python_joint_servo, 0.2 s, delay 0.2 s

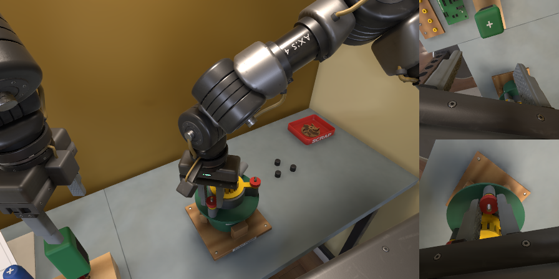R joints 130 -15 -111 97 -53 34 -117, 401 99 960, 0 0 -100, 60 80 0, 23. L joints 157 45 -129 123 -80 44 40, 386 346 1094, 0 0 -100, 90 -43 0, 74. Torso joints 627. Camera 70 231 1432, 71 -29 -65, -41 -91 -4
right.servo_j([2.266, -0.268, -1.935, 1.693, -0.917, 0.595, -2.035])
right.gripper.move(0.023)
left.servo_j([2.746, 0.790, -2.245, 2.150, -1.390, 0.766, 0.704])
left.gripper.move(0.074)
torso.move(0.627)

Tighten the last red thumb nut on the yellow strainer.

right.servo_j([2.162, -0.246, -1.808, 1.664, -1.119, 0.533, -1.111])
right.gripper.move(0.000)
